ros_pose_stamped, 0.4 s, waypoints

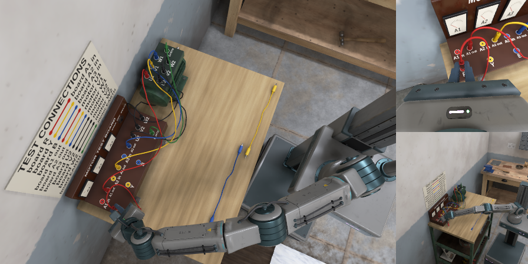R 548 -652 98, -10 -71 -70, -99 13 1, 11. Base. Camera 440 -411 1171, -25 -12 -96, -49 87 2
pose: {position: {x: 0.5478, y: -0.6524, z: 0.0984}, orientation: {x: 0.610, y: -0.690, z: 0.253, w: 0.295}}
gripper: {position: 0.0111}
base: {forward: 0.0000, left: 0.0000, turn_left: 0.000}

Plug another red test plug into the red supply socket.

pose: {position: {x: 0.5480, y: -0.6526, z: 0.0961}, orientation: {x: 0.611, y: -0.690, z: 0.254, w: 0.295}}
gripper: {position: 0.0060}
base: {forward: 0.0002, left: -0.0001, turn_left: 0.000}
